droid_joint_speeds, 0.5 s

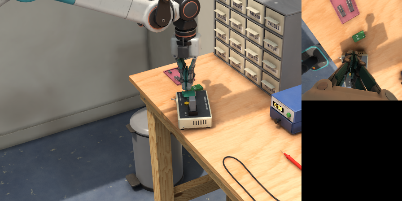R joints 89 67 117 0 90 -49, 37 -828 76, -1 0 -100, -65 -76 1, 2. Torso joints 184. Camera -1191 -189 869, 79 -32 -53, -42 -90 -7

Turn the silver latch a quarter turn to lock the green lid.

[-0.01, -0.02, 0.02, 0.00, 0.00, -0.53, 1.00, 0.000]
